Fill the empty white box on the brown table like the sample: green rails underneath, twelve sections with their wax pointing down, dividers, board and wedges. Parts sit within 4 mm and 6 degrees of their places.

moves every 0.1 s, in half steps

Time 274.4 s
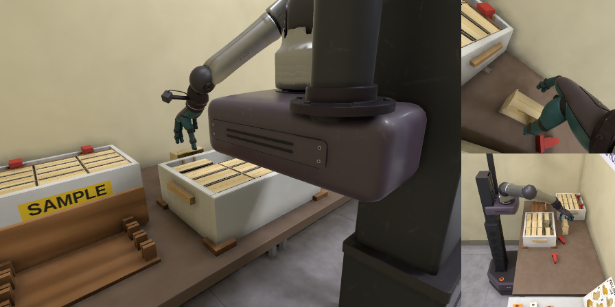C518 R459555463500600502441498581089t515495624i524599626m507599626r490540565l478540557e552456440

R550438454479500485500l500500502e516408461
R574450432470498477500e526410454
R592470415464496474500e535426453
R599484406461496472500e541448459
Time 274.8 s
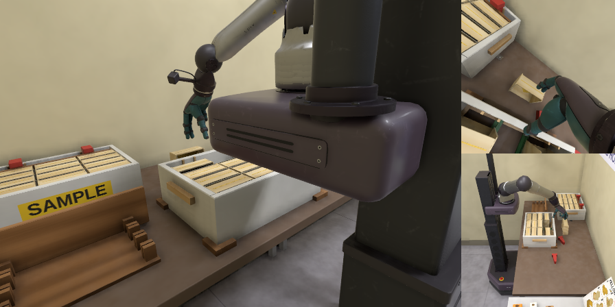C518 R472547451512598485441519578089t515495624i524599626m507600626r490540566l478540559e556441432

R605494403461496472500l501499501e544466464
R605500400461496472500e547480470
R602506403468498475500e549484471
R597508409479498485500
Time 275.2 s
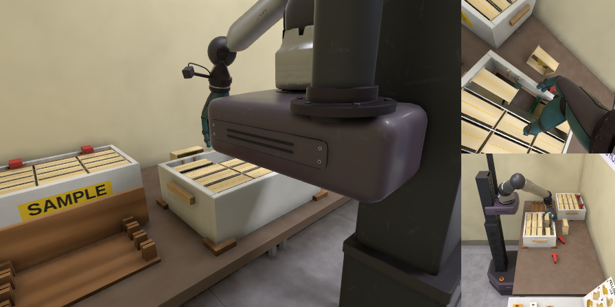C518 R490547434527590466445543571089t515495624i524599626m507600626r490540566l479539560e564436426

R584514421
R564520439495500496500
R540520460
hold
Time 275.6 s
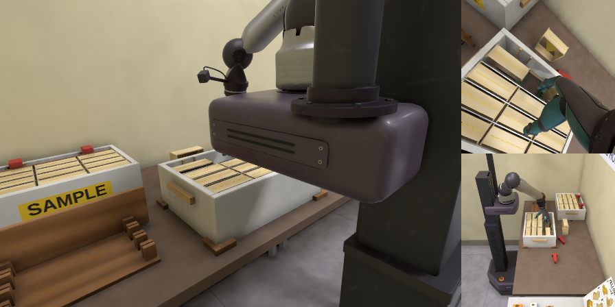C518 R500550424529589464446546570089t515495624i524599626m507600626r490540566l479539560e570434422

hold
hold
hold
R501514498
R503530500
